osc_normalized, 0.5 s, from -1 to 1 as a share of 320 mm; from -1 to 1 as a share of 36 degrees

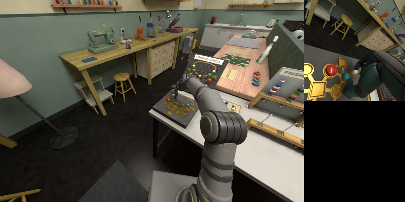R 623 96 57, 0 0 -100, 93 37 0, 16, tips 15 18 91, 14 57 91, 6 37 56. Base. Head 8 42. Camera 39 170 528, 73 10 -68, 14 -99 0

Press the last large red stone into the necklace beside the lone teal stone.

[-0.101, -0.093, 0.266, 0.003, -0.005, -0.357, 0.56, 0.003, 0.003, 0.001, 0.000, 0.000, 0.000, 0.000, 0.000, 0.011, 0.000, 0.000, 0.000, 0.000, 0.000]
